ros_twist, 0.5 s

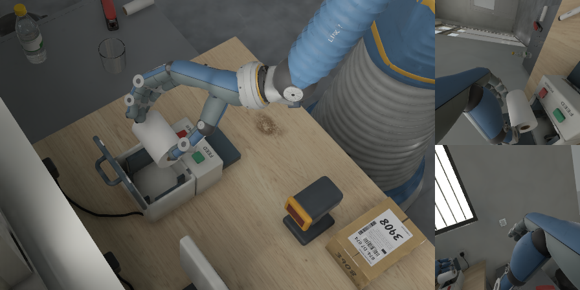R 695 -74 424, 3 82 -58, 96 14 24, 154, tips 26 -17 196, 37 167 199, 7 168 200, -22 168 194. L 672 601 206, 55 53 -65, -74 67 -8, 86, tips 27 -17 198, 37 -140 200, 7 -118 198, -22 -124 194. Camera 522 1164 1157, 2 -50 -87, -99 -15 6

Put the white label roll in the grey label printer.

right_twist: {linear: {x: 0.001, y: 0.000, z: -0.001}, angular: {x: 0.00, y: 0.00, z: 0.00}}
right_gripper: {position: 0.154}
right_thumb: {thumb_x: 0.000, thumb_y: 0.000, thumb_z: 0.000}
right_index: {index_x: 0.000, index_y: 0.000, index_z: 0.000}
right_middle: {middle_x: 0.000, middle_y: 0.000, middle_z: 0.000}
right_ring: {ring_x: 0.000, ring_y: 0.000, ring_z: 0.000}
left_twist: {linear: {x: 0.010, y: 0.032, z: -0.034}, angular: {x: 0.00, y: 0.00, z: 0.00}}
left_gripper: {position: 0.071}
left_thumb: {thumb_x: 0.000, thumb_y: 0.000, thumb_z: 0.000}
left_index: {index_x: 0.000, index_y: 0.000, index_z: 0.000}
left_middle: {middle_x: 0.000, middle_y: 0.000, middle_z: 0.000}
left_ring: {ring_x: 0.000, ring_y: 0.000, ring_z: 0.000}
